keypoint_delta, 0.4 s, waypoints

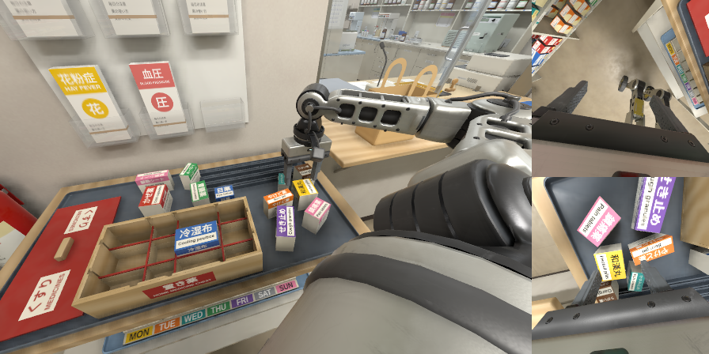R 97 352 405, -1 100 -1, -96 -1 -29, 69. L -422 271 -163, 0 100 0, 56 0 83, 110. Base. Head -46 41. Camera 467, 0 65 76, 100 0 0

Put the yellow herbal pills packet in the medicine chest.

R517513511504499495501502507 L500500500
